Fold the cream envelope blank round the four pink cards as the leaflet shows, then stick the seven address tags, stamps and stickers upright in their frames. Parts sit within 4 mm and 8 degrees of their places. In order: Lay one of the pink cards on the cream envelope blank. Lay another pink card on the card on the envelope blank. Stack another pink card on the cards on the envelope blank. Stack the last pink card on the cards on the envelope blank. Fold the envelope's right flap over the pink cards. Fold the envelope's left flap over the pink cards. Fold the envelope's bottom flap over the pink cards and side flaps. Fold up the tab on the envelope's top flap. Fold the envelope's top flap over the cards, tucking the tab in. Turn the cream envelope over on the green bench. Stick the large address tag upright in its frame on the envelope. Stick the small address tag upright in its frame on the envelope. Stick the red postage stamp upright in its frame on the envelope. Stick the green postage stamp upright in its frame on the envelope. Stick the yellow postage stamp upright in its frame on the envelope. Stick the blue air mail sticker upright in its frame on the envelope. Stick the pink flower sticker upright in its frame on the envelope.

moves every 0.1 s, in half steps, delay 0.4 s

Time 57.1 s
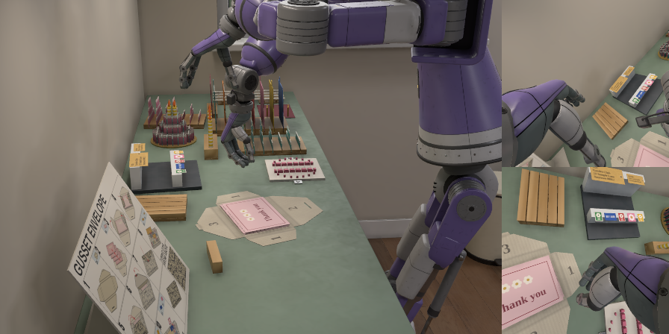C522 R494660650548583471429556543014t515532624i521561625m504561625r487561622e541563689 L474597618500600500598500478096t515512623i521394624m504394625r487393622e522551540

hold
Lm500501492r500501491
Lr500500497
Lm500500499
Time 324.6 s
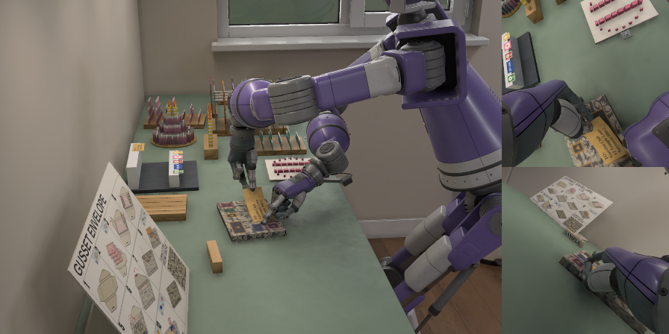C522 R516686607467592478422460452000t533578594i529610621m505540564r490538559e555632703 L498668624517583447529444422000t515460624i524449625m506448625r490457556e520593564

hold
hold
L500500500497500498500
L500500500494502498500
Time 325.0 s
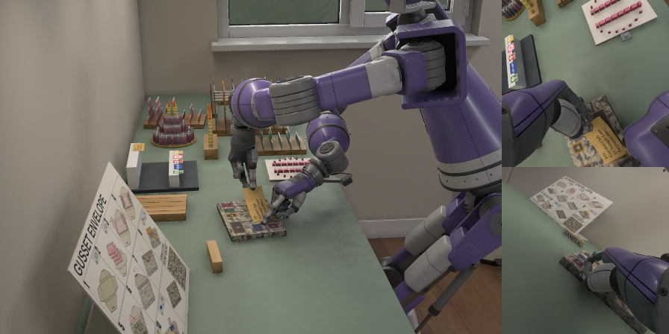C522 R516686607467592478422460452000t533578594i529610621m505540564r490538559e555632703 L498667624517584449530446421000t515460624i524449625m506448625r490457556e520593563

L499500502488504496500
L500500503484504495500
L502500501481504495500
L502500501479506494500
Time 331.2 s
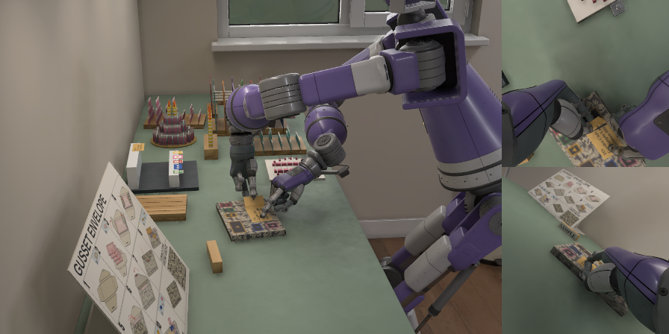C522 R516685616470593481420464452000t533578594i529611621m505540564r490538559e555628711 L499675626519559421517419443000t514461624i523447625m506447625r490457556e515597586

Ri501493502 L497500513i501500501m501495500r500501505
L497498513i501503501m501496501r500501504
L497496510
Ri502492503 L496492512
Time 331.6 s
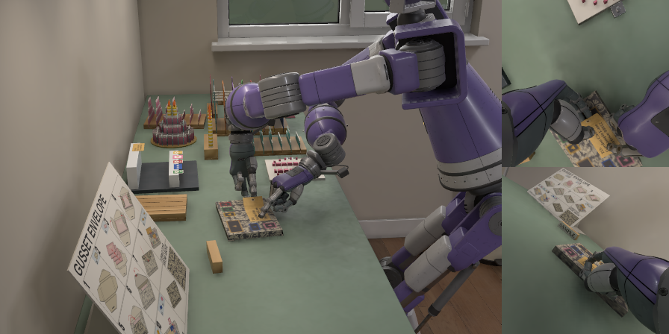C522 R516685617470593481420464452000t533578594i527613620m505540564r490538559e555628711 L498674626519559421517419443018t515469624i523436624m506437625r490458560e515597587

R501506498 L496482512m500500501
Ri502491503 L497476510m500503500r500500501
L498482506m500504500
Ri502491503
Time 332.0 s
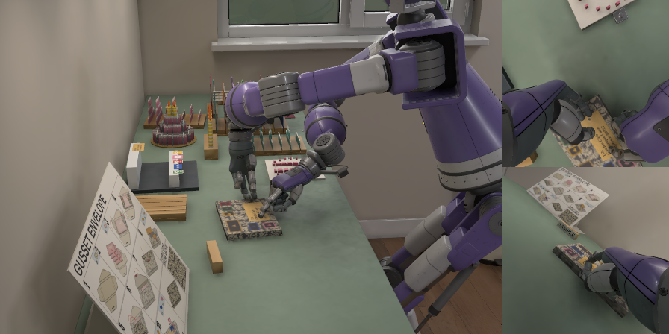C522 R516685617470593481420464452000t533578594i527613620m505540564r490538559e555628711 L498673629519559422517419443020t515469624i524435625m507434624r490459565e515597589

Ri502491503
hold
Ri502490504
hold
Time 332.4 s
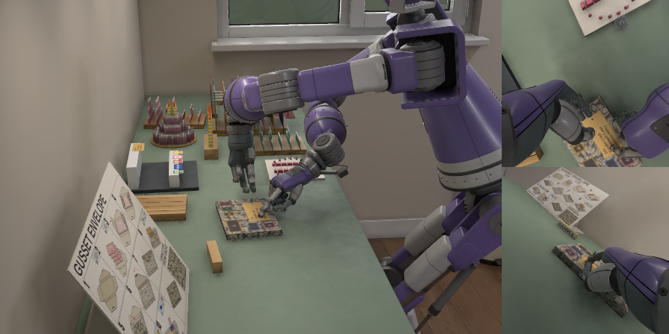C522 R515685617470593481419464453000t533578594i528612621m505540564r490538559e555628711 L497669631518559422517420443019t515469624i524436625m507435625r490459566e515595590

L501500498
hold
Ri502491503
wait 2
R501502498 L498490499
R500496500 L498480499
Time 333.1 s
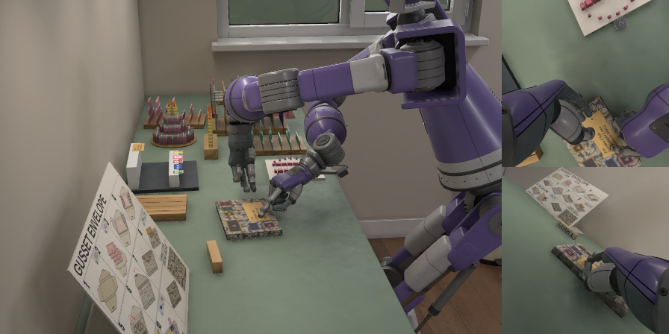C522 R515685617469593481419464453000t533578594i529611621m505540564r490538559e555628711 L497669631518559422517419443018t515469624i524436625m507436625r490459566e515595590

R498490503i502492502 L500464500
R495488509i500493502 L500454500503502500500t500503500i500498500m500498500
R490488523i499493501 L498454496510510500500
R488492531 L498462493517516498500e501472460
R489498534i499506498 L497472490522522497500
R493506532i499509498e503490525 L496480489527524498500
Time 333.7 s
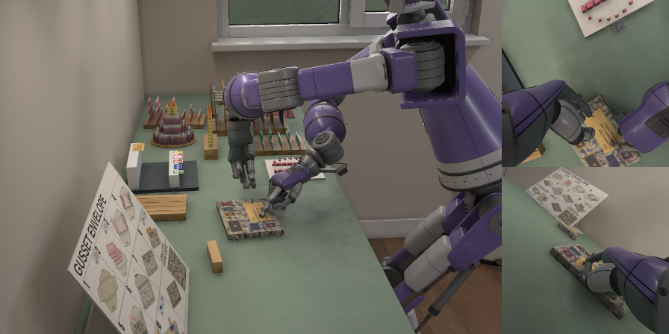C522 R515684617470594482419465452000t533578594i531606623m505540564r490538559e554627711 L497665631519559422517419443018t515469624i524436625m507436625r490459566e514593589

R497512523i499509498e505496516 L494482488528524499500
R499516514e507502508 L494482485530526498500
R502514507 L495482486528526497500
R505512504 L495484486528526497500
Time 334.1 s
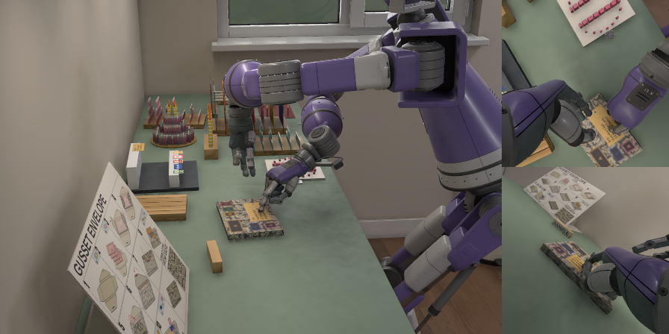C522 R513682623471594482419466452000t533578594i530601624m505540564r490538559e554625716 L497657630511568427509426433023t515472624i524435625m507435625r490459566e514588581

L494482488528526499500
Ri499498500 L493484487527526498500
R498498499 L493484487527526498500
R497492500i499496501 L494486488525522497500
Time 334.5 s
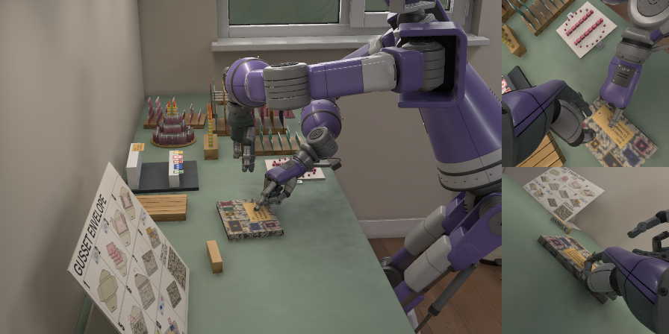C522 R513685626471594482419466452000t533578594i529611621m505540564r490538559e556624719 L495654628499581442495442419023t515472624i524435625m507435625r490459566e517587569

R495486506 L496490492518516499500
R495486513 L497494495511510499500
R494490523 L500498497
R494494531i501500500
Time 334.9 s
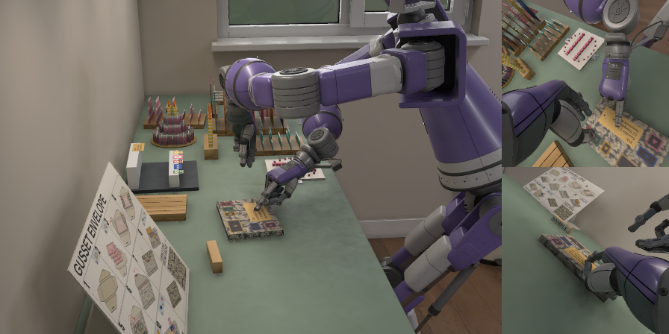C522 R513685626471594482419465452000t533578594i529613620m505540564r490538559e556625719 L493650626491592461478460411023t515472624i524435625m507435625r490459566e521588559

R493500532e506488525 L500500500500500500500
R495506526e505490519
R498512519
R500514510
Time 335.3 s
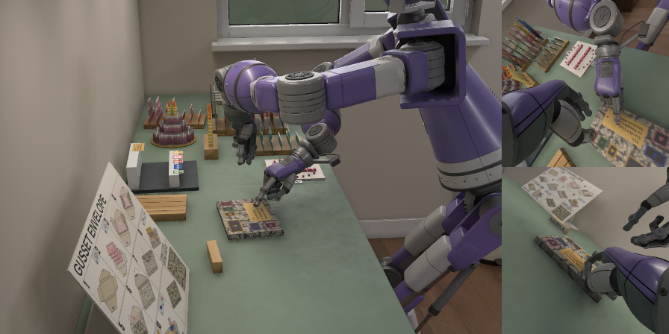C522 R512683628471594482419466452000t533578594i528609621m505540564r490538559e556623721 L493649625489595471470468410023t515472624i524435625m507435625r490459566e523589555

R503516505
R503512502
Ri499499501
Ri499498501
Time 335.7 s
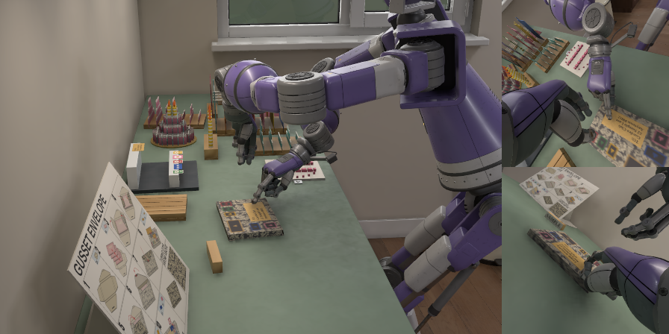C522 R511683634471594482419466452000t533578594i529609621m505540564r490538559e557621726 L493649625489595471470469410023t515472624i524435625m507435625r490459566e524589555

R498498499
R498490499i499496502
R500480500
R507472501
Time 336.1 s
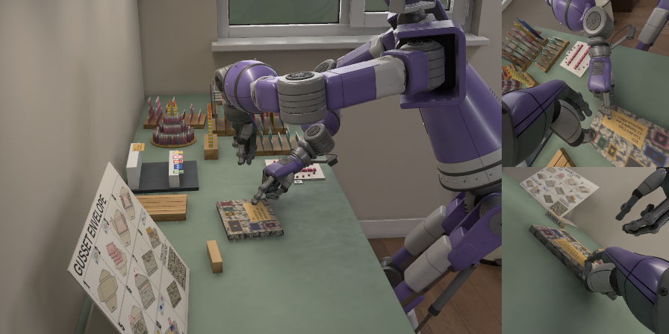C522 R511685635470594482419465452000t533578594i529612620m505540564r490538559e559622726 L493649625489595471470468410023t515472624i524435625m507435625r490459566e523589555

R517460501i501500500e494478511
R524452501i500501499e493476512
R527450501e495478513
R527456498e495484509
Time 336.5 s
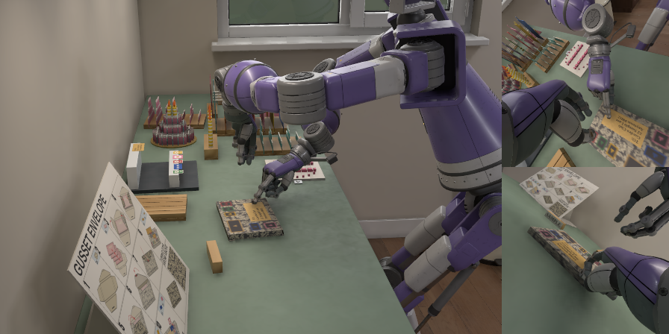C522 R511683635471594482419466452000t533578594i528609622m505540564r490538559e558621726 L493649625489595471470469410023t515472624i524435625m507435625r490459566e523589555

R522464497e498486506
R517476498e499492504
R510488500e499496502
hold
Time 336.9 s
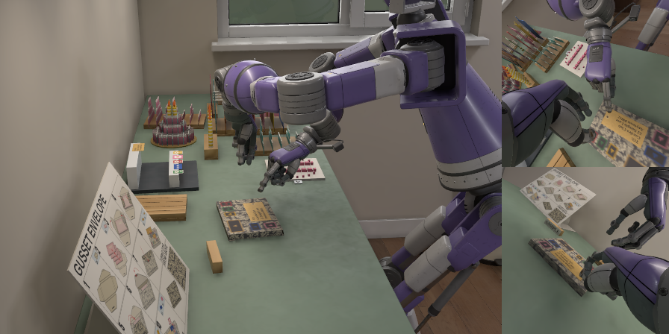C522 R516674636471594482419466452000t533578594i529609621m505540564r490538559e557617729 L493649625489595471470469410023t515472624i524435625m507435625r490459566e523589555

hold
hold
R496492505 L495492503505496504500
R493480509 L487482507508492509500
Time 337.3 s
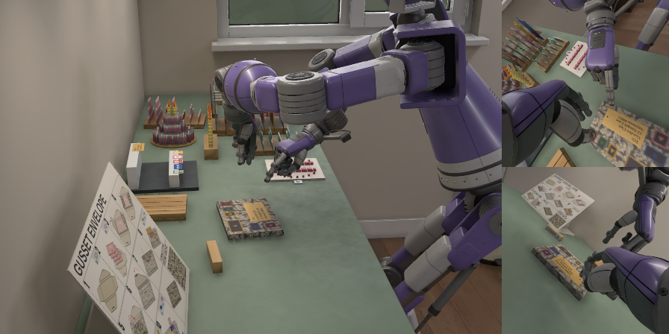C522 R519668635471594482419466452000t533578594i528610621m505540564r490538559e557615730 L493649625489595471470468410023t515472624i524435625m507435625r490459566e523589555

R488462519 L472466513515482517500
R485444526 L460454519523474523500e512482479
R479428537 L449440523529466528500
R477418543e506424541 L442432529533460533500
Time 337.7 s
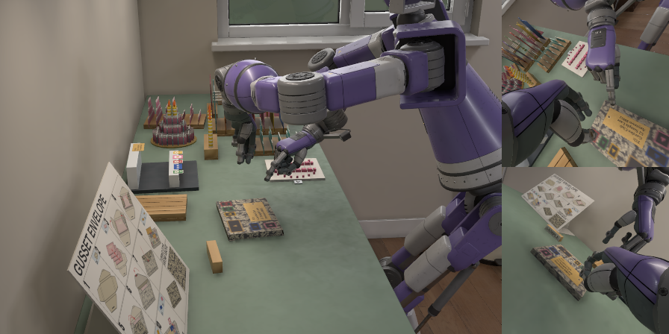C522 R519667636471594482419466452000t533578594i528610621m505540564r490538559e557614730 L492648626487595472472470409023t515472624i524435625m507435625r490459566e524589554

R471418551e514420544 L440430532536458535500
R467420558e524420547 L440428532536458535500
R464430566e536430545 L439430529536460535500
R461436569e541432542 L440432524537462534500
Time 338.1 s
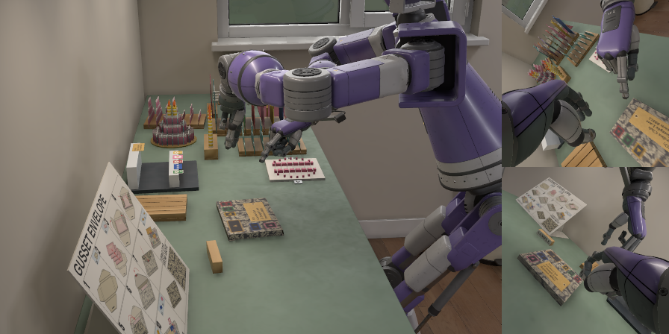C522 R516657641471594482419466452000t533578594i528610621m505540564r490538559e557606736 L484639630477596483492480402023t515472624i524435625m507435625r490459566e526586550

R457440575e546436538 L440430512541462532500
R457446575e545440533 L441434497545466530500
R454446578 L441436482549470528500
R454448578 L441438469552472525500
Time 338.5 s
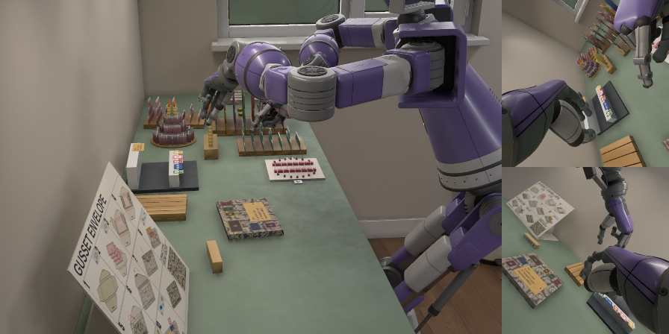C522 R508639655471594482419466452000t533578594i528610621m505540564r490538559e562590746 L469622637454589498526511404023t515472624i524435625m507435625r490459566e527585548

R458450574 L442440457556474523500
R461452569 L439440448560476524500
R473464550 L441442446558478523500
R483478532 L445444447558478523500
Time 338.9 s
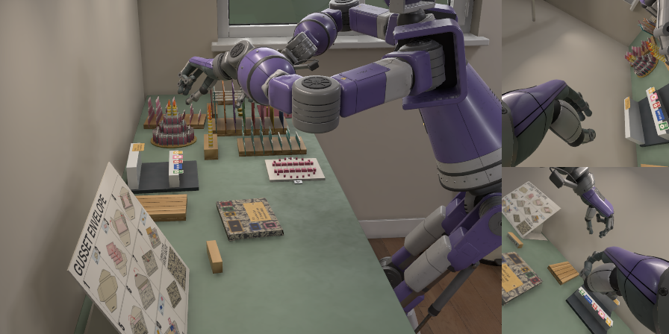C522 R499627671471594482419466452000t533578594i528610621m505540564r490538559e572577753 L456608636436576512541547422023t515472624i524434625m507434625r490459566e530589545

R491490515 L453452443558476520500
L466466440556472519500
L484478436556468513500
L500492429555464510500
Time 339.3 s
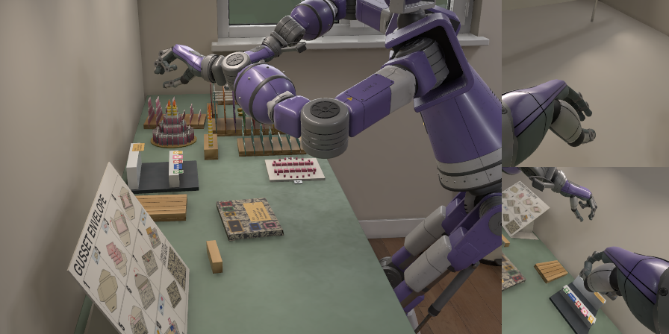C522 R492618683471594482419466452000t533578594i528610621m505540564r490538559e578568755 L443594627422555528541580457023t515472624i524434625m507434625r490459566e534601543

L518502425555460505500e541598568
L530514422554458502500e544586567
L540518420553458501500
L546524419554456499500
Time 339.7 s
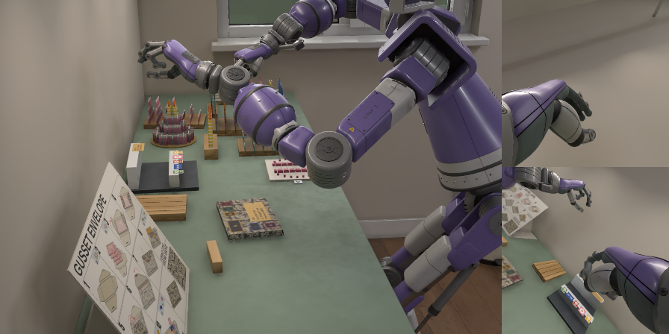C522 R491618684471594483419466452000t533578594i528610621m505540564r490538559e578567755 L437585614411534530535594500023t515472624i524434625m507434625r490459566e538621552

L546524419554456496500
L544524420554456496500e525540575
L545522423552458498500e514526569
L545522423552458498500e505516565
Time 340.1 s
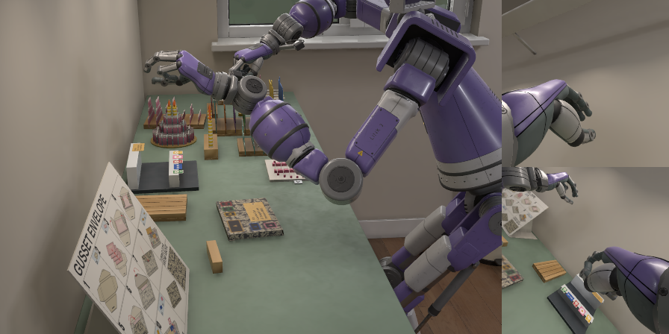C522 R491618684471594483419466452000t533578594i528610621m505540564r490538559e578567755 L444587598404523514527586544023t515472624i524434625m507434625r490459566e547639564

L543520422554458496500e491502541
L543520422554458496500e479490517
L543518422554458496500e473484512
L543520422554458496500e467478507
